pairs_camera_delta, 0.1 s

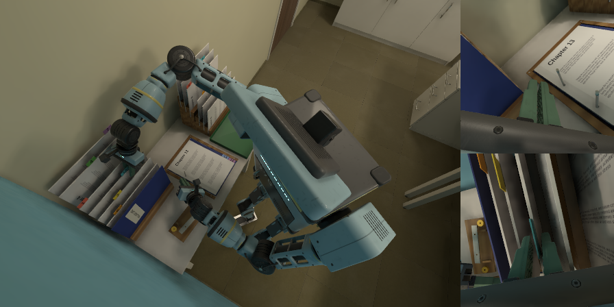R -402 73 903, -23 70 67, -87 -46 18, 14. L -224 130 1063, -51 -46 72, 76 14 63, 4. Base. Camera 1126, 6 -48 -87

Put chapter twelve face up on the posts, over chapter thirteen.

R: position x=-1 y=+4 z=+3 rotation rx=-0.1 ry=-0.1 rz=+0.0 | L: position x=+0 y=+0 z=+0 grip=+3 | base forward=+0 left=+0 turn_left=+0.0
